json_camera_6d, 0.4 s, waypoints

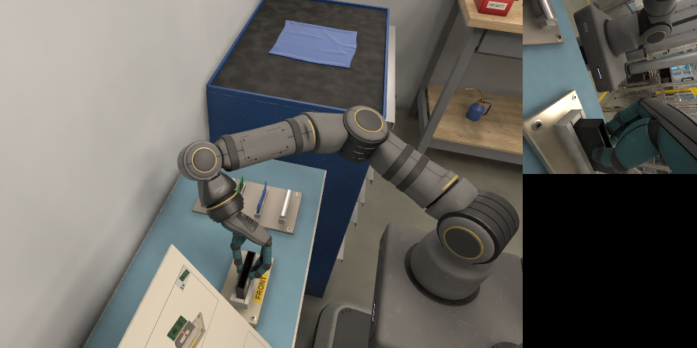R -23 172 669, -14 94 32, 97 19 -14, 10, tips 13 25 104, 18 47 105, 3 47 105. Camera 662, 4 -69 -72
{"arm": {"position": [-0.023, 0.172, 0.669], "rotation": [0.195, -0.290, 0.937, 0.971, 0.192, -0.142], "gripper": 0.010, "thumb": [0.013, 0.025, 0.104], "index": [0.018, 0.047, 0.105], "middle": [0.003, 0.047, 0.105]}}

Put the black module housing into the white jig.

{"arm": {"position": [-0.023, 0.174, 0.672], "rotation": [0.195, -0.291, 0.937, 0.971, 0.193, -0.142], "gripper": 0.000, "thumb": [0.015, 0.040, 0.099], "index": [0.017, 0.037, 0.101], "middle": [0.004, 0.042, 0.102]}}
